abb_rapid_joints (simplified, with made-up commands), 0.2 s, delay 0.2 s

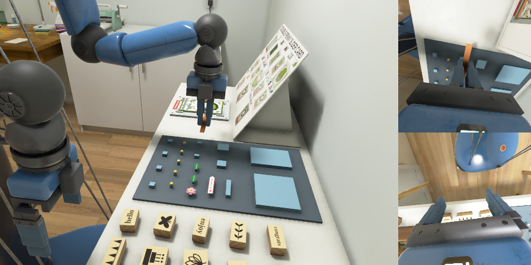R joints 0 -30 130 0 -105 0, 230 -216 869, -8 0 -100, 0 100 0, 94. L joints -13 6 102 1 -108 -81, 453 129 883, -1 -1 -100, 100 -7 -1, 11. Torso joints 741. Base. Camera 461 -508 1226, -3 86 -52, 100 6 4
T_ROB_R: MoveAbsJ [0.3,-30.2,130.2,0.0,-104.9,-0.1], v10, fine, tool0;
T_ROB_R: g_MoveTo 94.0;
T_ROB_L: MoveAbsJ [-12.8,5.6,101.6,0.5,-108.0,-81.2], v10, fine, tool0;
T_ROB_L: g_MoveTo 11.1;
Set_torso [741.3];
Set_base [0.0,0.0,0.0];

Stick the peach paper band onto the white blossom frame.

T_ROB_L: MoveAbsJ [1.8,-0.9,108.6,-0.1,-108.8,-96.0], v300, fine, tool0;
T_ROB_L: g_MoveTo 7.7;
Set_base [0.0,0.2,0.0];
